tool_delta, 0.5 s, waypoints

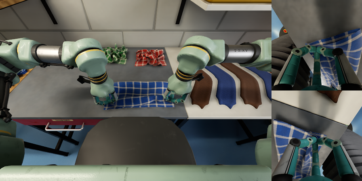R 170 399 264, 0 100 1, -21 1 -98, 1, tips 0 -9 143, 3 6 141, -10 0 142. L -128 399 252, 0 100 1, -22 -1 97, 0, tips 0 8 143, 8 -4 143, -6 -2 142. Base. Head 0 52. Camera 1208, 0 79 62, 100 0 0

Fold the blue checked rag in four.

R501505511499500500516t500519487i480485480m528490479 L501495511501500500520t500481488i473514478m525513480 B500500500
